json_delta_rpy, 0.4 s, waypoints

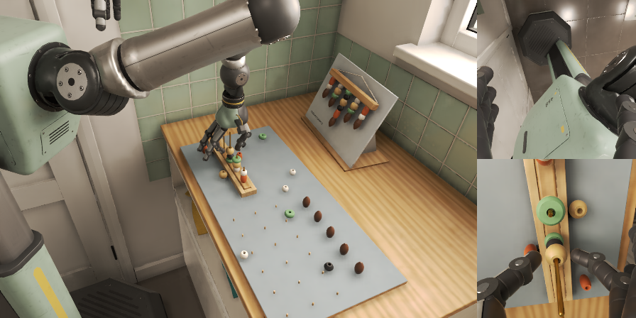R 384 -390 86, -4 5 -100, -68 73 6, 31, tips 0 -25 145, 23 82 144, 0 23 146, -23 84 143. L 227 -169 481, -22 3 -98, -82 -55 17, 126, tips 0 76 145, 23 -74 147, 0 -74 147, -23 -74 147. Camera -411 -705 728, 73 27 -63, 35 -94 1

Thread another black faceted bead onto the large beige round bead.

{"right": {"position": {"x": 25.5, "y": 0.5, "z": 45.0}, "rotation": {"roll": -1.7, "pitch": -1.7, "yaw": -19.8}, "grip": 0.34, "thumb": {"thumb_x": 0.0, "thumb_y": -6.5, "thumb_z": 0.0}, "index": {"index_x": 0.0, "index_y": 20.0, "index_z": -13.7}, "middle": {"middle_x": 0.0, "middle_y": 6.6, "middle_z": 0.0}, "ring": {"ring_x": 0.0, "ring_y": 18.1, "ring_z": -12.6}}, "left": {"position": {"x": -0.5, "y": -0.2, "z": 0.1}}}
